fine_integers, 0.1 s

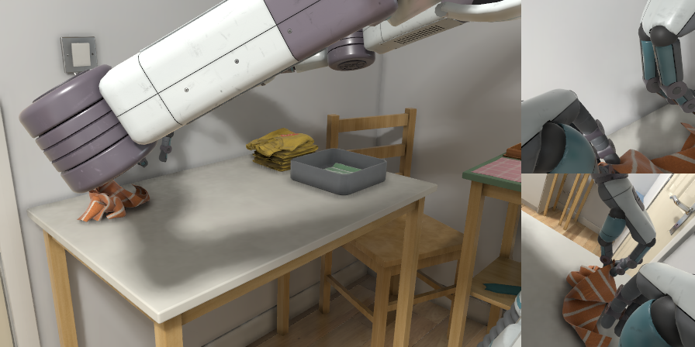R 868 10 101, 0 0 -100, 19 98 0, 38, tips 21 29 153, 30 88 155, 6 88 155. L 864 176 87, 14 0 -99, -99 1 -14, 0, tips 21 -51 151, 30 -67 154, 6 -66 152. Camera -117 753 439, 61 -73 -30, -77 -64 0
86798,978,10089,-2977,-31251,-13,3843,2109,2899,15286,3031,8759,15486,564,8805,15465,86372,17609,8683,-21411,21541,-1559,0,2149,-5098,15136,3014,-6680,15417,611,-6595,15234

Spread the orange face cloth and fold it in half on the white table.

87350,2083,9001,-2441,-31291,-27,3847,2095,2946,15289,3028,8765,15484,567,8813,15461,85908,18402,8961,-21537,21683,-1273,0,2341,-6193,14736,2954,-5803,15094,614,-6523,15208
